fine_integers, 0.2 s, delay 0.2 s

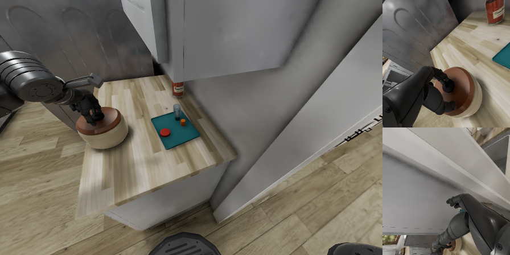R 248 -191 541, 79 61 -2, 56 -74 -37, 96, tips 15 -12 123, 21 106 124, 4 106 125, -13 107 122, -28 104 102. L 605 204 137, 2 0 -100, -100 -8 -2, 53, tips 15 -13 124, 24 -82 126, 7 -81 126, -10 -40 66, -21 -39 59. Base. Camera 179 -24 461, 66 -22 -72, -26 -96 6
24843,-19115,54064,-18386,-2502,-15786,9600,1492,-1201,12307,2112,10563,12425,394,10632,12533,-1256,10667,12163,-2815,10435,10223,60486,20382,13721,-22941,21250,-187,5272,1515,-1337,12422,2413,-8167,12633,677,-8052,12588,-1001,-4048,6595,-2140,-3872,5915,0,0,0

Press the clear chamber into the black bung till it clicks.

24922,-19076,54093,-18383,-2508,-15790,9600,1492,-1201,12307,2113,10562,12425,393,10631,12533,-1256,10666,12164,-2815,10434,10224,61346,16076,15137,-21982,21324,-1125,5717,1453,-1121,12413,2402,-8374,12524,633,-8349,12572,-1008,-4065,6620,-2069,-3864,5891,-4,-14,2
